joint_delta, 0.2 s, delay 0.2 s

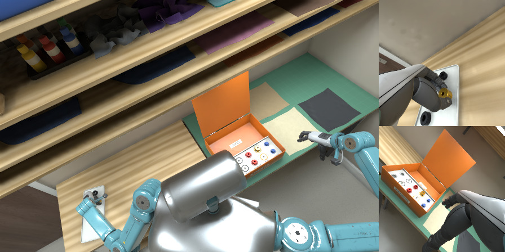R joints 90 77 -76 106 105 -63 -24, 471 -327 262, 0 0 -100, 63 78 0, 96, tips 15 -12 123, 21 106 124, 4 106 125. L joints -37 15 77 96 45 -58 2, 19 697 24, 0 0 -100, -38 -93 0, 22, tips 15 -27 124, 21 -63 126, 4 -65 125. Torso joints 307. Base. Camera -56 -77 1178, 48 29 -83, 29 -94 -16

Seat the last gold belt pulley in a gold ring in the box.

L500500500500500500500485t502481495i499515495m500505498
